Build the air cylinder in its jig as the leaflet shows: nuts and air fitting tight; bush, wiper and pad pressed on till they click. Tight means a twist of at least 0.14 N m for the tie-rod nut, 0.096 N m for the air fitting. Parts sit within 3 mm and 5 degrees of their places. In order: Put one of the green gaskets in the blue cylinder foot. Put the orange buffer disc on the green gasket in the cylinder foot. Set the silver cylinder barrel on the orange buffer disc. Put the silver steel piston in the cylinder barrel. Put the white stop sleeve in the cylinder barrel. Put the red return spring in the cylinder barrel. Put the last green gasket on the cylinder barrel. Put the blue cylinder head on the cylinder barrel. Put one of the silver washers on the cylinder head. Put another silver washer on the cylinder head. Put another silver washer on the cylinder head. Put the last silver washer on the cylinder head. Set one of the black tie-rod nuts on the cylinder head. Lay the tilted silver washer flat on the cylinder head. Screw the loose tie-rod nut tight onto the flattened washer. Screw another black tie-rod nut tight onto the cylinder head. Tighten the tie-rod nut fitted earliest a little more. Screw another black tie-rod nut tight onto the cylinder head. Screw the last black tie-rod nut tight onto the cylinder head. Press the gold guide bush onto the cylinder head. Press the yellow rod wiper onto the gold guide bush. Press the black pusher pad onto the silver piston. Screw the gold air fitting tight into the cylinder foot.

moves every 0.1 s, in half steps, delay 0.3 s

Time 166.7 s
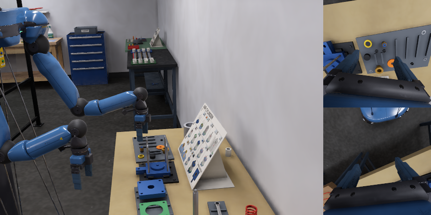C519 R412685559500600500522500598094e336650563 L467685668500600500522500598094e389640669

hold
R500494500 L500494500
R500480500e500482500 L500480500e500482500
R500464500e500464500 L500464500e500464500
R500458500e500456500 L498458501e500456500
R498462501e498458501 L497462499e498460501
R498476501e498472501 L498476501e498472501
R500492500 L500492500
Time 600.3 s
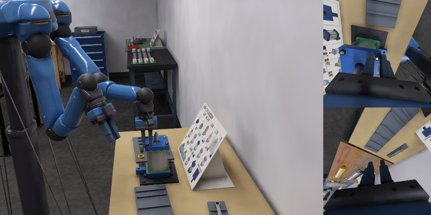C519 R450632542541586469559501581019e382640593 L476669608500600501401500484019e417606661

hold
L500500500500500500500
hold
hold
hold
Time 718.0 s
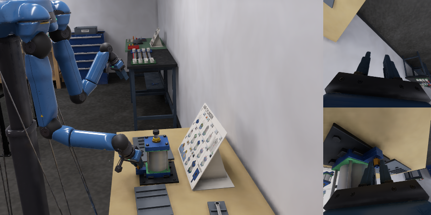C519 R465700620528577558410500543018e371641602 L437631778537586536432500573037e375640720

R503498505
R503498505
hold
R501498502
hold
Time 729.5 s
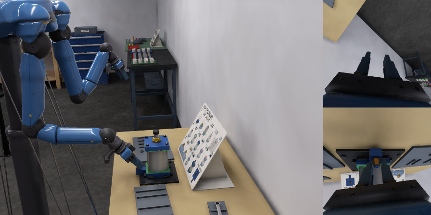C519 R466700619558577527458500591025e353640601 L437631778537586536432500573037e375640720

R496500505500434500500
R497500502500452500500
R497498499500476500500
hold
hold
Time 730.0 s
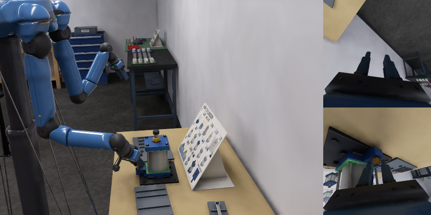C519 R465700621530576558411500546025e370641602 L437631778537586536432499573037e375640720

R498500501
R501500502500500500489
hold
R500500500
hold
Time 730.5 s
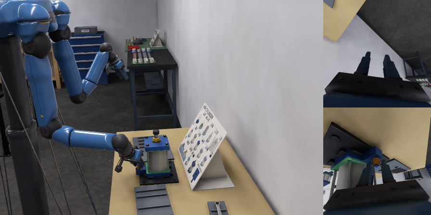C519 R465700621528576558410500543025e371641602 L437631778537586536432500573037e375640720

hold
hold
R500500500500508500500
R502500499498530501500
R503500498498550501500
R502502496501566502500
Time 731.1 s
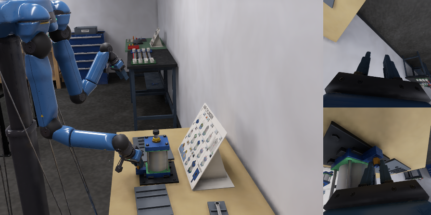C519 R465700621528576558410500543018e371641602 L437631778537586536432499573037e375640720

R502502496501574502500
R501502494499570503500
R500502496501562502500
R500502496501556502500
R498502497501554502500
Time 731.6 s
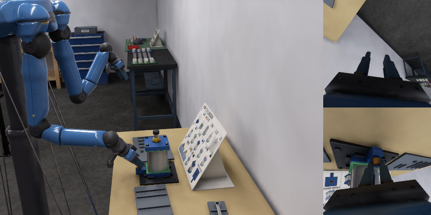C519 R466700620555577534447501585018e355640602 L437631778537586536432500573037e375640720

R498502497503554501500
R498502497503556501500
R496502498501558502500
R496502498501558502500
R495502496503566501500
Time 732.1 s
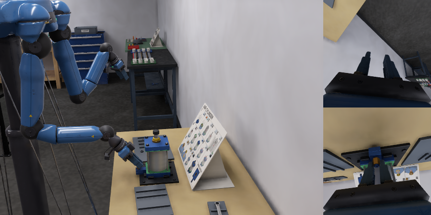C519 R467700618564577501498501600018e354640597 L437631778537586536432499573037e375640720

R494502494503582501500
R492502495501586502500
R493502497500574500500
R494500502502552499514
R497500502502526499507
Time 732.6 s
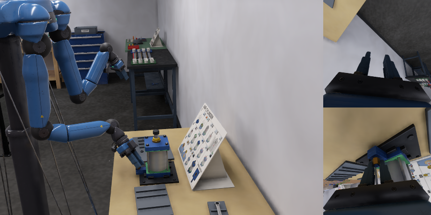C519 R466700616551577461560501580018e370641602 L437631778537586536432499573037e375640720

hold
R498500504
hold
hold
R501500502501490502500
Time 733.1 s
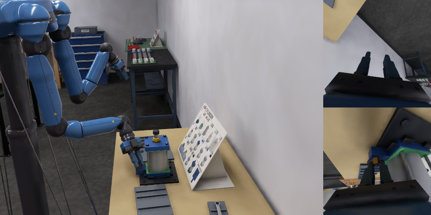C519 R466700616536576447582500557018e377641606 L437631778537586536432499573037e375640720

R503502501501470502500
R503502501500446500500
R502500503500426500500
R503498505502416499500
R502500506502422499500
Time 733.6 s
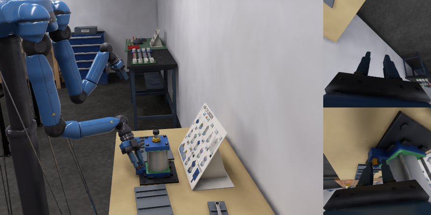C519 R466700617544577454572500569025e370641602 L437631778537586536432499573037e375640720

R502500506501434497500
R503500508499440498500
R502500506500442500500
R500500504500444500500
R498498504500444500500
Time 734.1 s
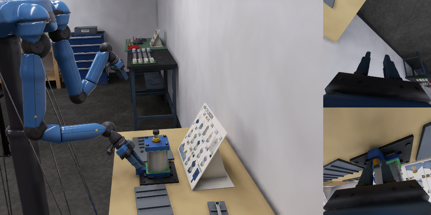C519 R466700618563577493511500599025e354640597 L437631778537586536432500573037e375640720

R498498504500444500500
R499498506501444497500
R498500508500436500500
R495500508500426500500
R496498505502426499500
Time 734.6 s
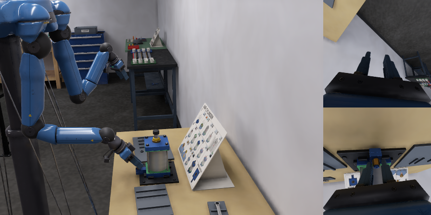C519 R466700619559577523464499593025e353640601 L437631778537586536432500573037e375640720

R496500505500434500500
R497500502500448500500
R498500501500472500500
R498498501
hold
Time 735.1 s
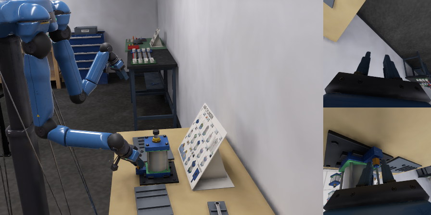C519 R465700621532576556413500549025e370641602 L437631778537586536432499573037e375640720

hold
R500500500500500500489
hold
hold
hold
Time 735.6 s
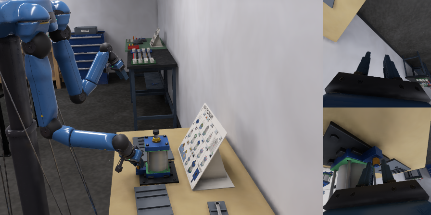C519 R465700621527576558410500543025e372641602 L437631778537586536432500573037e375640720

hold
hold
R498500501500506500500
R500500500500528500500
R502500499500550500500
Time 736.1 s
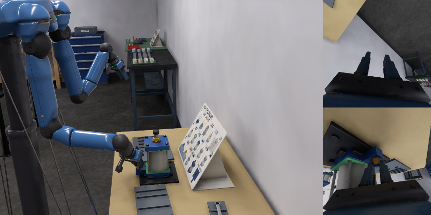C519 R465700621527576558410500543018e372641602 L437631778537586536432499573037e375640720

R503502498498562501500
R502502496499570503500
R501502497501570502500
R501502497501564502500
R499502498501558502500
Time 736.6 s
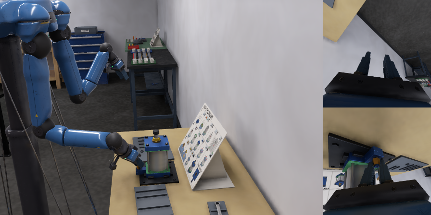C519 R466700620548577543433500574018e358640603 L437631778537586536432500573037e375640720

R498502497501554502500
R496502498501554502500
R497502499501556502500
R497502499501556502500
R494502499503556501500
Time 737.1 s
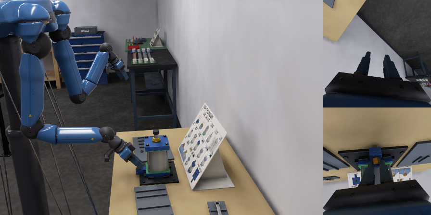C519 R467700619563577512480500598018e352639599 L437631778537586536432499573037e375640720

R494502499503564501500
R493502497501580502500
R492502498502588499500
R493502500502576499500
R492500503503556501515
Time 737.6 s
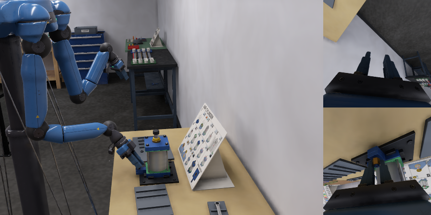C519 R467700617560577477535501594018e360640597 L437631777537586536432499573037e375640720

R496500505503530501507
R497500507502510499500
R497500507
hold
hold
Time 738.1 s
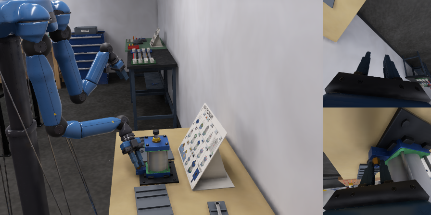C519 R466700615537576447582501557018e377641606 L437631778537586536432499573037e375640720

R501500502501494502500
R503502501501474502500
R504502500500452500500
R504500502502430499500
R502500506502414499500
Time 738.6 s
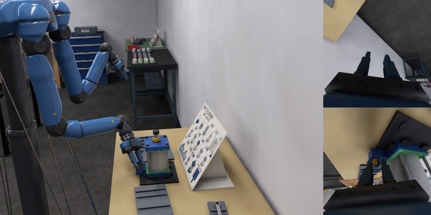C519 R465700617537577448581500558025e376641606 L437631778537586536432500573037e375640720

R500500507500418500500
R502498506500432500500
R503498505502440499500
R502500506501442497500
R500500504499444498500
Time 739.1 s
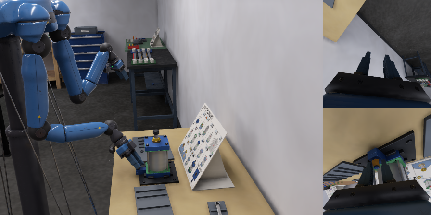C519 R466700618561577485524500597025e357640597 L437631778537586536432500573037e375640720

R498500504500446500500
R499498506500446500500
R499500506500444500500
R497500507500436500500
R497500507500430500500
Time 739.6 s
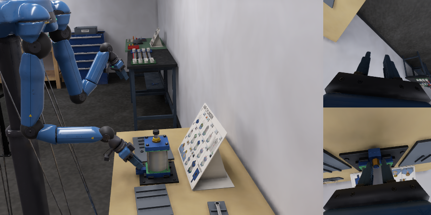C519 R466700619562577516476499597025e352639600 L437631778537586536432500573037e375640720

R496498505501428497500
R495498503501432497500
R495500503500442500500
R497500502500464500500
hold
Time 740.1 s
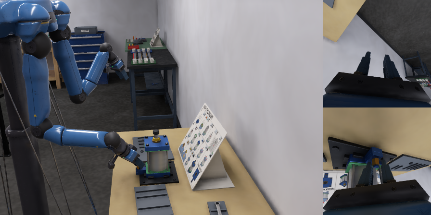C519 R465700621539576551421500561025e366641603 L437631778537586536432500573037e375640720

hold
hold
R500498500498500501489
hold
hold
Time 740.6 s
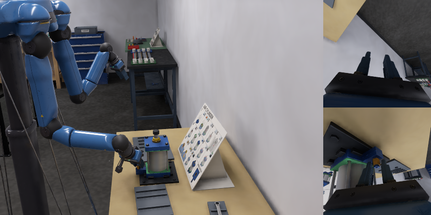C519 R465700621528576559409500543025e371641602 L437631778537586536432499573037e375640720

hold
hold
hold
R498502501501510502500
R502502499501532502500
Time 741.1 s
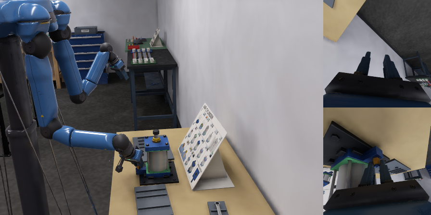C519 R465700621527577558409500542018e372641602 L437631778537586536432499573037e375640720

R502502496500554500500
R502502496500568500500
R501504494499574503500
R501504494499570503500
R500504496501562502500
